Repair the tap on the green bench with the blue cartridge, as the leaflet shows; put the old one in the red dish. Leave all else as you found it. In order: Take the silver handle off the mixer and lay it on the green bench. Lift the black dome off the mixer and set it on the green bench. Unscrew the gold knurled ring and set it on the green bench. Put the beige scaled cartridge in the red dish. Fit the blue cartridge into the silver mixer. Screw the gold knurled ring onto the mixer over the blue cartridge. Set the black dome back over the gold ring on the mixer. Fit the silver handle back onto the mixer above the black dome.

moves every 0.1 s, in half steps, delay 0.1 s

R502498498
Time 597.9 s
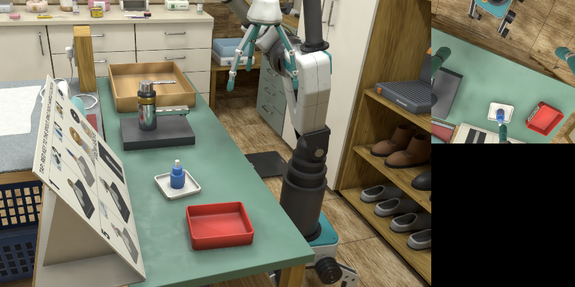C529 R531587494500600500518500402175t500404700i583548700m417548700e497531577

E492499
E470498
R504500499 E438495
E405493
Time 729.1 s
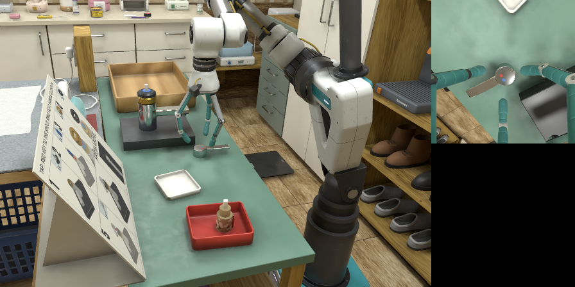C529 R496633496500600500429500571063t500462700i533519699m467519700e505541585

hold
hold
R502500498500468500500
R502502498500434500500
R500504498500410500500
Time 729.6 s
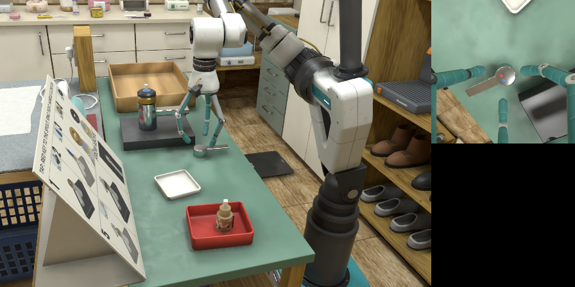C529 R497633496500600500419500559063t500462700i533519699m467519700e504543586

R500504498500402500500e482534509
R500504498500400500500
R502504498500400500500
R502504500500400500500
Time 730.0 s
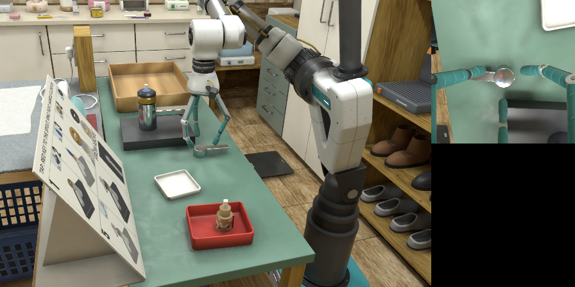C529 R496634496500600500400500505063t500462700i533519699m467519700e500549586

R500504500500400500500e484534507
R502502500502400500500
R502502498500400502500
R500502498500400502500
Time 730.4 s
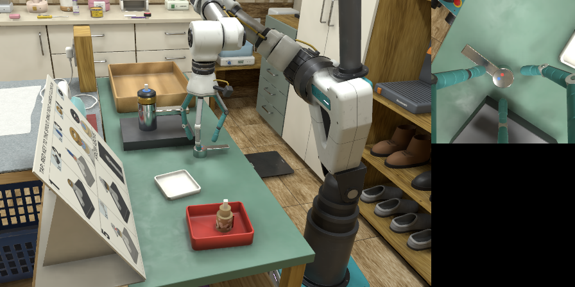C529 R496635496500600500414500448063t500462700i533519699m467519700e498554587

R500504498500400500500e487532506
R500502498500400500500
R502502498502400500500
R502502498500400500500e487530504
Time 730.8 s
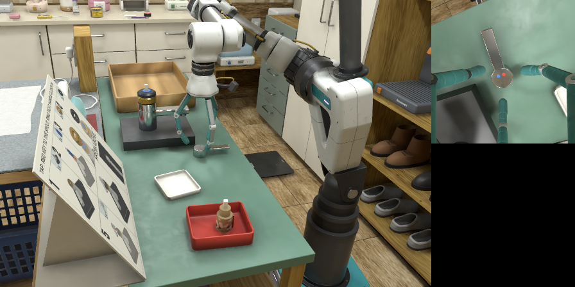C529 R496636496500600500458500409063t500462700i533519699m467519700e495559587

R502504500500400500500
R500504498500400500500
R502502498500400500500e491528504
R500502498500400500500
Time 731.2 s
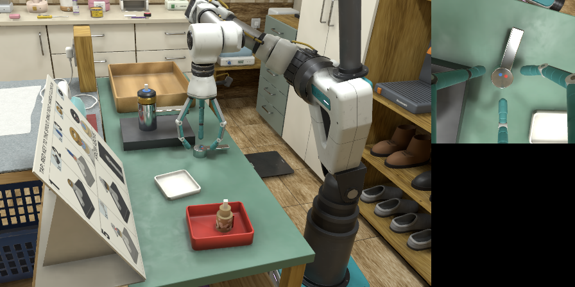C529 R496637496501600500516500401063t500462700i533519699m467519700e493564587

R500502498500400502500
R500502500500398502500e493528503
R502502500500398502500
R502502500500400500500
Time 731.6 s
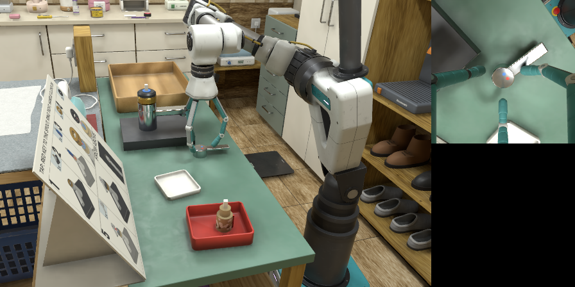C529 R495637496500600500569500427063t500462700i533519699m467519700e492568588

R502504498500400500500
R500504498502400500500e492526500
R500504498502400500500
R502506498500400500500
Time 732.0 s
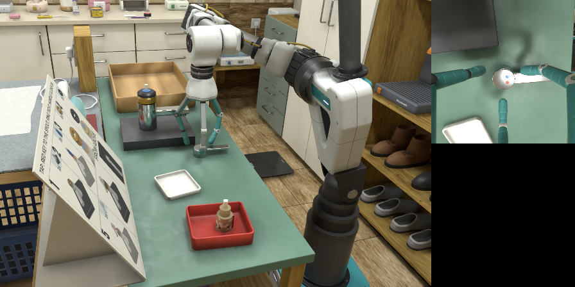C529 R495638496500600500598500478063t500462700i533519699m467519700e490572587

R502510498500404500500e495528505
R502520498500432500500
R502528498500464502500
R502524498
